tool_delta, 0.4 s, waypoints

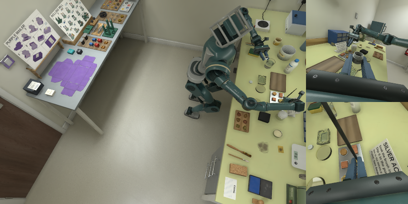R 929 1300 673, 23 72 65, 94 0 -33, 5. L 827 1209 1004, 11 6 -99, -99 0 -11, 24. Base. Camera 2184, -7 88 47, 100 8 0

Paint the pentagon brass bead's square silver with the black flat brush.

R501484500500500500496 L500500500500500500476 B500500500
